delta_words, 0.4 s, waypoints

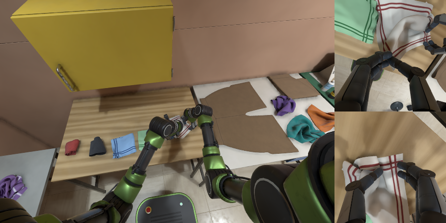R 139 845 489, 0 100 0, 72 0 -70, 30, tips 0 -25 145, 12 23 146, -12 23 147. L 32 737 362, -2 99 17, 89 -6 46, 0, tips 0 3 143, 12 -4 144, -12 -7 146. Base. Head -9 54. Camera 1654, 0 82 58, 100 0 0

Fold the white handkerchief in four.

R right 1 down 4 tipaway 0 close 1t500500500i500500500m500500500 L right 0 tipaway 0t500494497i500503498m500508497 B500500500 E500500
